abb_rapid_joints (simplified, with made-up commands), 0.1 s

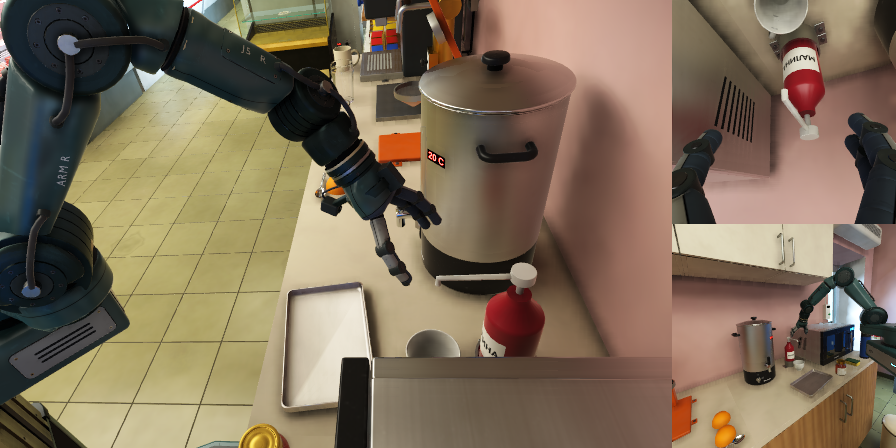R joints 65 -49 26 106 -51 34 -1, 488 -335 291, 25 -53 -81, 91 42 0, 97, tips 0 -56 122, 10 55 123, -10 55 123. Torso joints 885. Camera 178 -612 672, 44 64 -63, 76 -64 -13
MoveAbsJ [64.5,-48.6,25.5,106.0,-51.2,34.4,-0.8], v10, fine, tool0;
g_MoveTo 97.5;
Set_thumb [0.0,-56.5,122.0];
Set_index [9.7,55.4,123.4];
Set_middle [-9.7,55.4,123.3];
Set_torso [884.8];

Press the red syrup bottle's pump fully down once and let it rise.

MoveAbsJ [63.0,-40.9,30.4,95.9,-46.8,34.1,-12.1], v500, fine, tool0;
g_MoveTo 97.9;
Set_thumb [0.0,-57.3,122.5];
Set_index [9.7,54.9,123.3];
Set_middle [-9.7,54.9,123.2];
